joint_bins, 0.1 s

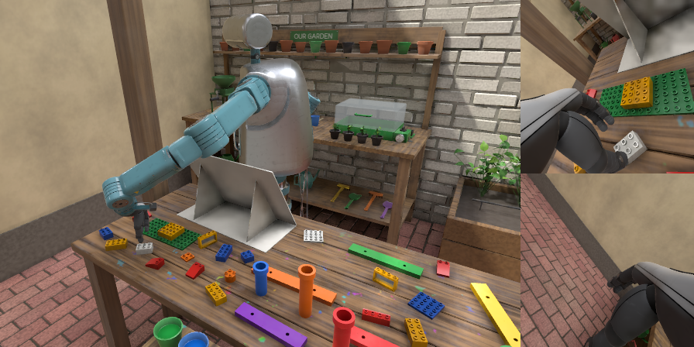R joints -49 19 92 120 86 -83 -28, 98 -581 215, 0 0 -100, 97 -26 0, 96, tips 15 -12 123, 21 106 124, 4 106 125. L joints 71 74 -93 66 137 -65 -106, 409 487 67, -1 0 -100, -22 98 0, 44, tips 15 -17 124, 24 -76 125, 7 -76 125. Torso joints 290. Base. Camera -31 1360 654, 7 -92 -40, -100 -6 -2

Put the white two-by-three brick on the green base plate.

128 128 128 128 128 128 128 255 128 128 128 128 128 128 128 128 128 126 126 128 125 129 129 126 117 128 128 128 128 128 128 128 128 128 128 128 128 128
